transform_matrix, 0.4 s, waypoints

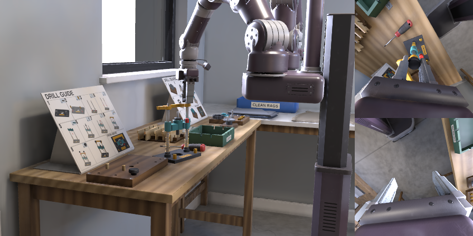R 51 -463 305, 0 0 -100, 96 -27 0, 94. L 409 -119 220, 1 1 -100, -66 75 0, 30. Base. Camera -156 1529 407, 34 -93 -15, -94 -35 2
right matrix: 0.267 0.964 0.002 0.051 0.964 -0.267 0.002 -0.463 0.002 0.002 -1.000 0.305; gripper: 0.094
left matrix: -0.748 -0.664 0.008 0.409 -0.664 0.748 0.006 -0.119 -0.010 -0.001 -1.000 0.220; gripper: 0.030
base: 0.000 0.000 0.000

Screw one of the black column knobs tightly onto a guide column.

right matrix: 0.267 0.964 0.003 0.051 0.964 -0.267 0.002 -0.462 0.002 0.002 -1.000 0.306
left matrix: -0.968 0.252 0.009 0.408 0.252 0.968 0.008 -0.119 -0.007 0.010 -1.000 0.220; gripper: 0.000
